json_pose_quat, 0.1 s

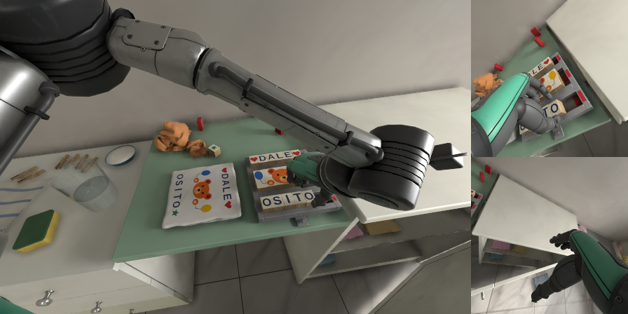R 353 -408 312, 0 0 -100, 100 0 0, 96, tips 15 -12 123, 21 106 124, 4 106 125, -13 107 122, -28 104 102. L 457 -59 48, 0 -1 -100, -92 -38 0, 22, tips 15 -21 124, 15 -72 126, 6 -45 63, -10 -42 56, -22 -42 51. Base. Head 15 28. Camera 212 23 377, 68 22 -69, 24 -97 -7
{"right": {"position": [0.353, -0.408, 0.312], "rotation": [0.000, -0.707, -0.707, 0.000], "gripper": 0.096, "thumb": [0.015, -0.012, 0.123], "index": [0.021, 0.106, 0.124], "middle": [0.004, 0.106, 0.125], "ring": [-0.013, 0.107, 0.122], "little": [-0.028, 0.104, 0.102]}, "left": {"position": [0.457, -0.059, 0.048], "rotation": [0.003, 0.831, -0.556, 0.001], "gripper": 0.022, "thumb": [0.015, -0.021, 0.124], "index": [0.015, -0.072, 0.126], "middle": [0.006, -0.045, 0.063], "ring": [-0.010, -0.042, 0.056], "little": [-0.022, -0.042, 0.051]}, "base": [0.000, 0.000, 0.000], "head": [0.255, 0.492]}

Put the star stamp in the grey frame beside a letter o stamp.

{"left": {"position": [0.466, -0.041, 0.067], "rotation": [0.003, 0.846, -0.534, 0.001], "gripper": 0.023, "thumb": [0.015, -0.020, 0.124], "index": [0.015, -0.073, 0.126], "middle": [0.006, -0.045, 0.069], "ring": [-0.010, -0.041, 0.063], "little": [-0.021, -0.040, 0.057]}}
